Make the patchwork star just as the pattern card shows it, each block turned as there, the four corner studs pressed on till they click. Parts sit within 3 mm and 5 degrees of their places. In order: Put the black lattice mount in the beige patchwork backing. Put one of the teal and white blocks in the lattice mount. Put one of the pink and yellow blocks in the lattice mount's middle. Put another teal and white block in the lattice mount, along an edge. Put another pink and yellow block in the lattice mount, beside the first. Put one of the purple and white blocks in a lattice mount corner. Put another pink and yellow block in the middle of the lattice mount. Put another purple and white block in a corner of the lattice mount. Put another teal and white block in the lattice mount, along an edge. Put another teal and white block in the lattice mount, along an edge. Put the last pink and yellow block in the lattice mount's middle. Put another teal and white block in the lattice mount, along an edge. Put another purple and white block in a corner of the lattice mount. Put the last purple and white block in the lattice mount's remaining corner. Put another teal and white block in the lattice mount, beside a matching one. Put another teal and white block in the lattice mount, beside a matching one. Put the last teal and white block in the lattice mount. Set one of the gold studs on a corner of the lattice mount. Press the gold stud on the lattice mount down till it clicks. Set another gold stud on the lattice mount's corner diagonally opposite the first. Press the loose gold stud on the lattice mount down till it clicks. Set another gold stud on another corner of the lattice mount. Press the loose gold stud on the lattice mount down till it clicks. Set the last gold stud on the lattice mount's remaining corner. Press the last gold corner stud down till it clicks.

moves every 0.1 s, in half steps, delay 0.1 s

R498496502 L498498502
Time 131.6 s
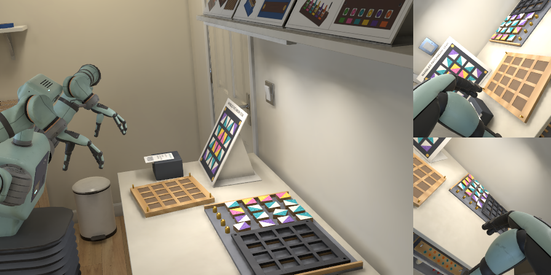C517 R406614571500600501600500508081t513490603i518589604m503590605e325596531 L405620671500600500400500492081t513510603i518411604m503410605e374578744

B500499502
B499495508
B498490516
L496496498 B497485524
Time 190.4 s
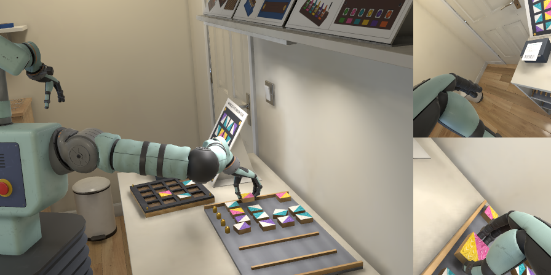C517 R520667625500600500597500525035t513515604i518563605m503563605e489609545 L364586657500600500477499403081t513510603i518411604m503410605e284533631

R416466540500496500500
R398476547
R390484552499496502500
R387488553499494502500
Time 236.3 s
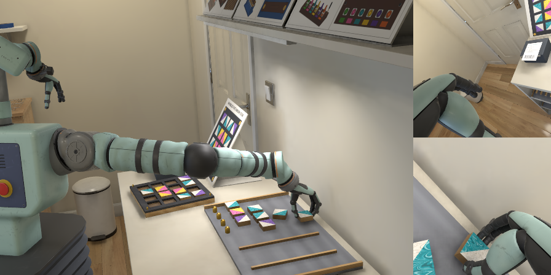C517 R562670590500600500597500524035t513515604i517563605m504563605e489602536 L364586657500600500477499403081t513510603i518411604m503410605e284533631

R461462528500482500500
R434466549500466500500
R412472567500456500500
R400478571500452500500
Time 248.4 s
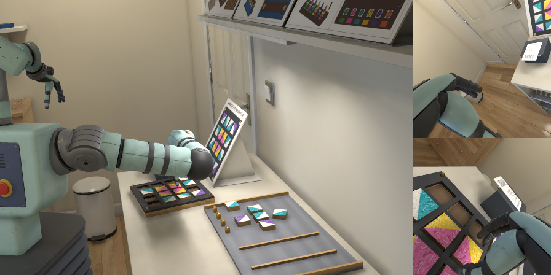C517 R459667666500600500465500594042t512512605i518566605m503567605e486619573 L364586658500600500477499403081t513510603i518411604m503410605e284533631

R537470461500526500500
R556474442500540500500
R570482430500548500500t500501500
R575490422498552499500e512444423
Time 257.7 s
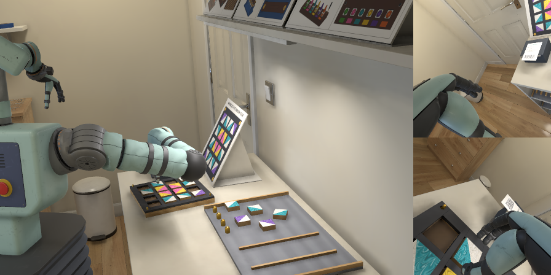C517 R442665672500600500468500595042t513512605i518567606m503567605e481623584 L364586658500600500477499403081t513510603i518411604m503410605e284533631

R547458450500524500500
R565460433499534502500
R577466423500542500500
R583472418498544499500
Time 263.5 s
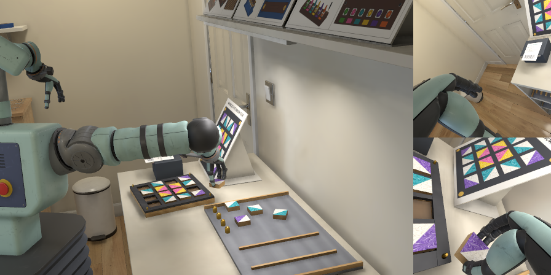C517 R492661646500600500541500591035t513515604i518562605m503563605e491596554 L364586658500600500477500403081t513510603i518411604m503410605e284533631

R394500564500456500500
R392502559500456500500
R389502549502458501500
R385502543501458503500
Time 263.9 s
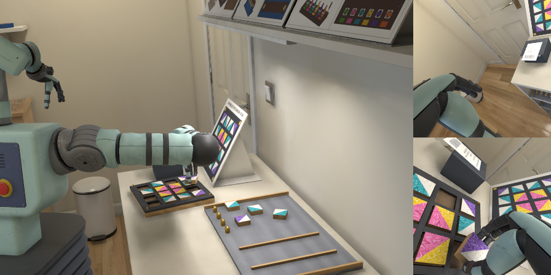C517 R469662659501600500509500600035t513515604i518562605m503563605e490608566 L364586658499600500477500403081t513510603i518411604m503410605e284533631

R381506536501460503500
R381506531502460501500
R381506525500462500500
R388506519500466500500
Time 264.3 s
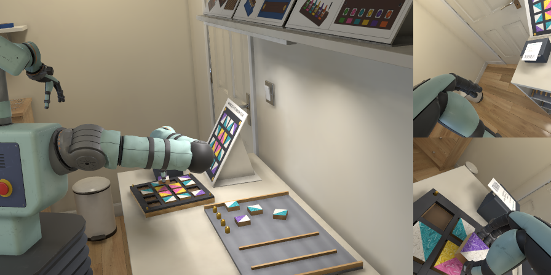C517 R442665667500600500478500598035t513515604i518562605m503563605e485617580 L364586657499600500477500403081t513510603i518411604m503410605e284533631

R414504512502474501500t500514498m501495499
R445502504502482501500
R472498500
R492496499499498502500
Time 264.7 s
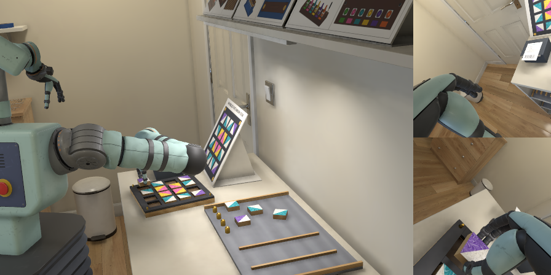C517 R429666669500600501465500594035t512515604i518562605m504563605e481621587 L364586658500600500477499403081t513510603i518411604m503410605e284533631

hold
hold
R498506499500502500500
R496514499
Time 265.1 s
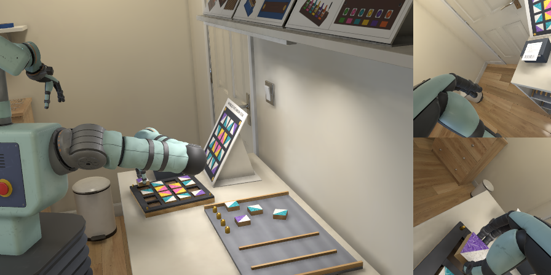C517 R429667669499600500465500594035t512515604i518562605m504563605e480621587 L364586657500600500477499403081t513510603i518411604m503410605e284533631

R498516499501502498500
R499516497
R499512497
R498506499
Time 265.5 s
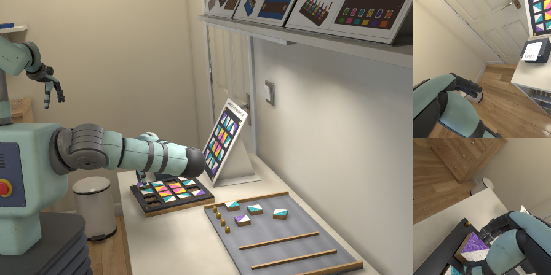C517 R429671669500600500466500594035t512515604i518562605m504563605e480624587 L364586657500600500477499403081t513510603i518411604m503410605e284533631

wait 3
Rt501507499i500496499m500497499
Rt500499500i500499500m500499500
Ri500501500m500501500
Rt500499500i500502500m500502500
Rt500499500i500503500m500503500
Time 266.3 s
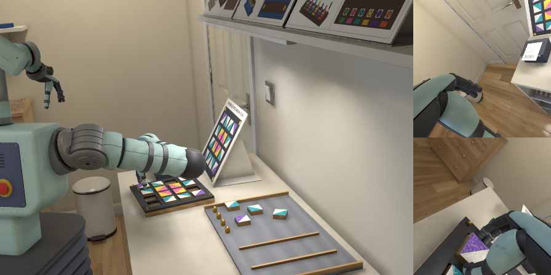C517 R429671669500600500466500594039t512513605i518564605m504564605e479624587 L364586657500600500477499403081t513510603i518411604m503410605e284533631

hold
R499490497i500501500
R499478497
R498472495
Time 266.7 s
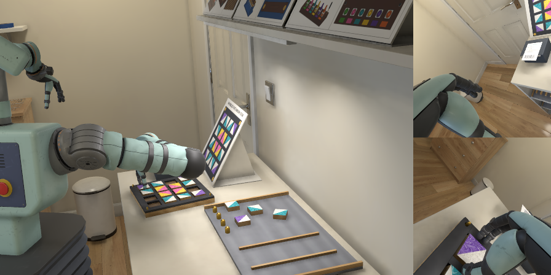C517 R429669669500600500466500594041t512512605i518566605m504566605e480623587 L364586658500600500477499403081t513510603i518411604m503410605e284533631

R501470487
R507470464499502502500t501500500
R514472430
R524478404500502500500
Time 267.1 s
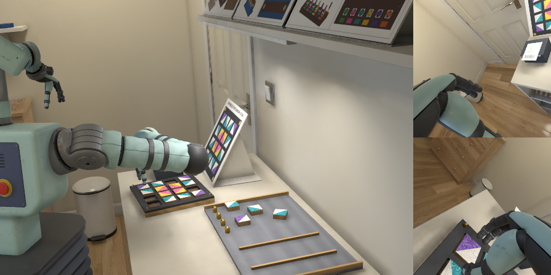C517 R431663661499600500467499594041t513512605i518566605m504566605e484618580 L364586658500600499477499403081t513510603i518411604m503410605e284533631

R534484389
R542490385498502499500
R550494386498504499500
R558496389t500501500
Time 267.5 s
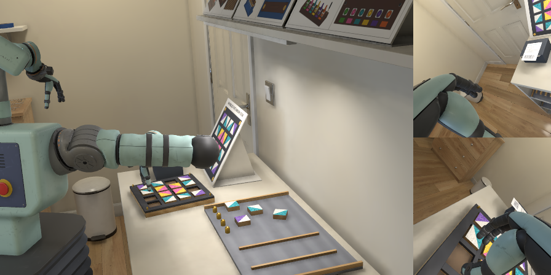C517 R440661637500600501469499595041t513512605i518566605m504566605e491601556 L364586657500600500477499403081t513510603i518411604m503410605e284533631

R566498395497502501500
R573500404498504499500
R579500411
R588502416497500501500
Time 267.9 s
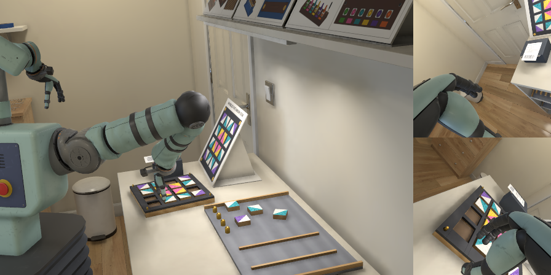C517 R457661616500600501471499596041t513512605i518566605m504566605e484566545 L364586657500600500477499403081t513510603i518411604m503410605e284533631

R597504422497502501500
R605506429498504499500
R609508439498504499500
R614510450498504499500
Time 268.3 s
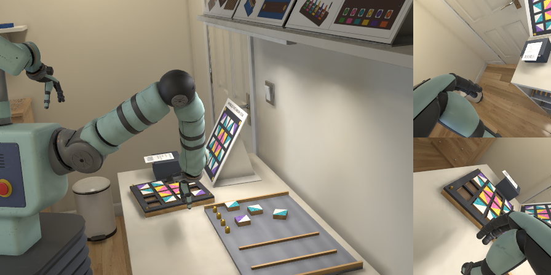C517 R480663601499600501473499596041t513513605i518566605m504566605e478558541 L364586657500600500477500403081t513510603i518411604m503410605e284533631

R616512461
R614512471499502497500
R613512479501504498500
R596510484
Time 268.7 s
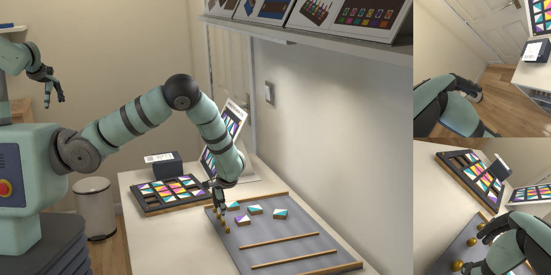C517 R506666594499600500475499597041t513513605i518566605m504566605e482564543 L364586658500600500477499403081t513510603i518411604m503410605e284533631

R566506489
R536502497499502497500
R511500500
hold
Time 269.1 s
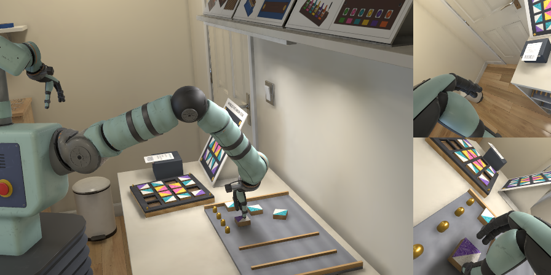C517 R516668593499600500476500597041t513513605i518566605m504566605e485569543 L364586657500600500477500403081t513510603i518411604m503410605e284533631

R498496499
hold
R498504499t500498500i500502500m500502500
R498514499501498498500
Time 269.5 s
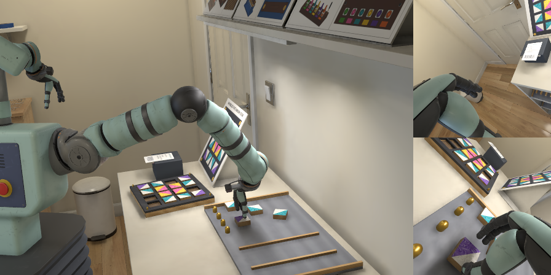C517 R516668593500600500476500597041t513512605i518566605m504567605e485570543 L364586657500600500477499403081t513510603i518411604m503410605e284533631

R499520497
R499520497
R496514499
hold
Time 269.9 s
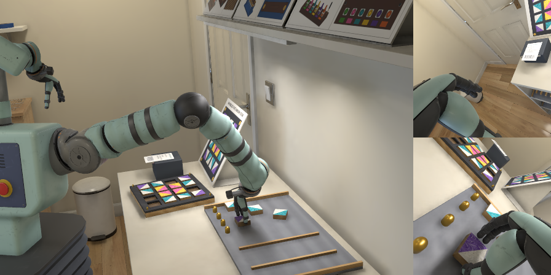C517 R516673593500600500475500597044t513511605i518567605m504568605e486573543 L364586657500600500477499403081t513510603i518411604m503410605e284533631

hold
hold
Rt500505500i500495500m500495500
hold
Rt500505500i500495500m500495500
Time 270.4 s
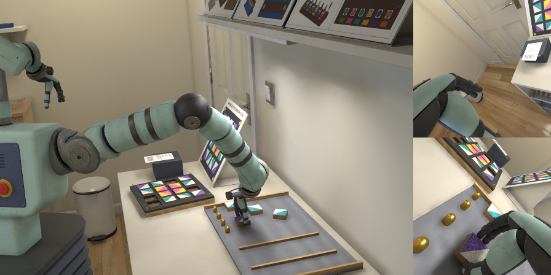C517 R516673593500600500475500597038t513513605i518564605m504565605e486574543 L364586657500600500477499403081t513510603i518411604m503410605e284533631

Rt499500500i499500500m500495500
Rt500504500i499498500m500499500
Rt500510498i500495499m500498499
Rt501515497i500492498m500497498
Rm500496498
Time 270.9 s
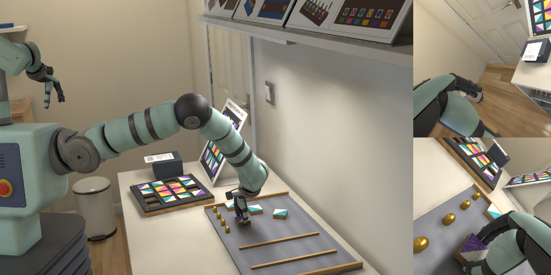C517 R516673593500600500475500597036t513515604i518563605m504564605e486574543 L364586657500600500477499403081t513510603i518411604m503410605e284533631

R498490499t501514498i500490499m500494499
R498476499
R493466502502498501500
R483462504502492501500
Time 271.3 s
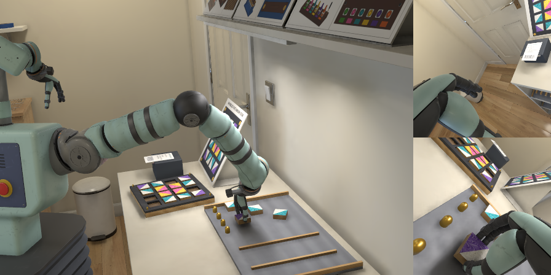C517 R515669593500600500475500597035t513515605i518563606m504563605e485570543 L364586657500600500477499403081t513510603i518411604m503410605e284533631

R467464513500480500500
R448468525500466500500
R433474534500456500500
R423482539500450500500
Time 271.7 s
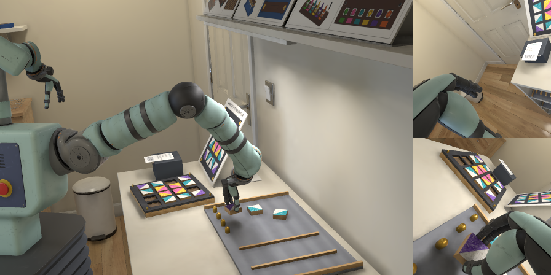C517 R505663598500600501453500588035t513515605i518562606m504563605e483566544 L364586657500600500477499403081t513510603i518411604m503410605e284533631

R420486540499448502500
R420490540499448502500
R418492541499446502500
R416494540502446501500
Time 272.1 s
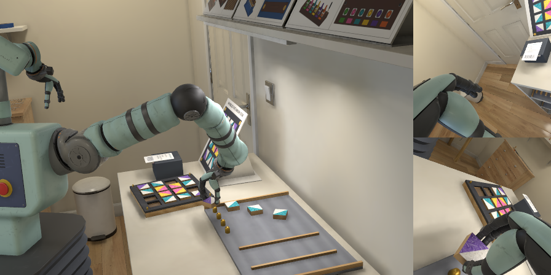C517 R488661608500600500422500562035t513515605i518562606m504563605e485570545 L364586657500600500477499403081t513510603i518411604m503410605e284533631

R418496539502448501500
R420496540500448500500
R421500543500448500500
R421502543500448500500
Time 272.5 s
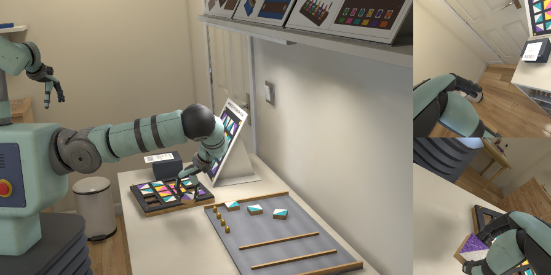C517 R470662617499600500403499526035t513515605i518562606m504563605e490587548 L364586657500600500477500403081t513510603i518411604m503410605e284533631

R420504542500448500500
R418508541500448500500
R421508538503450499500
R426508536503452499500t502515497i499491498
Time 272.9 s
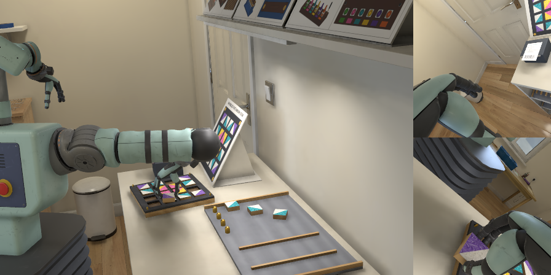C517 R453664627500600500401500486035t513515605i518562606m504563605e491604564 L364586658499600500477499403081t513510603i518411604m503410605e284533631

R440508528500462500500
R460504519500474500500
R477500510502486501500
hold
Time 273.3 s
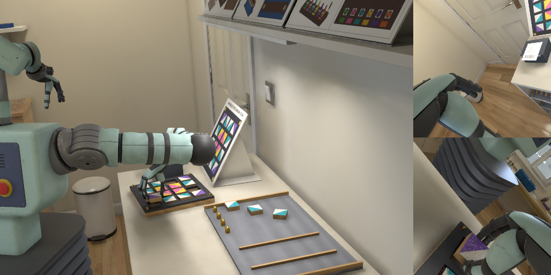C517 R443666632500600500406500465035t513515605i518563605m504563605e488609575 L364586658500600500477499403081t513510603i518411604m503410605e284533631

R497496497500500500500
R499496497
hold
R498502499
